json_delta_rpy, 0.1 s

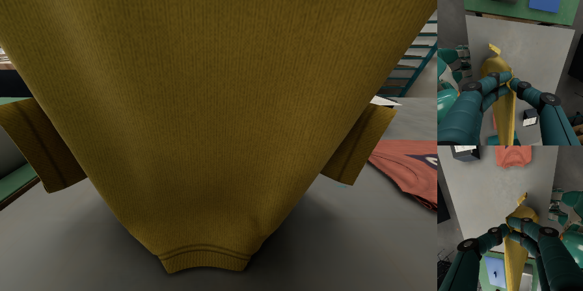R 321 -144 380, 25 0 -97, -97 1 -25, 0, tips 0 -9 145, 12 5 146, -12 4 145. L 322 154 382, 26 0 -97, 97 -1 26, 0, tips 0 7 145, 12 -5 146, -12 -7 146. Base. Head 0 35. Camera 193 0 198, 82 0 -57, 0 -100 0

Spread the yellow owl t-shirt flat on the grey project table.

{"right": {"position": {"x": 10.4, "y": -0.6, "z": -8.8}}, "left": {"position": {"x": 10.3, "y": 0.1, "z": -8.8}}}
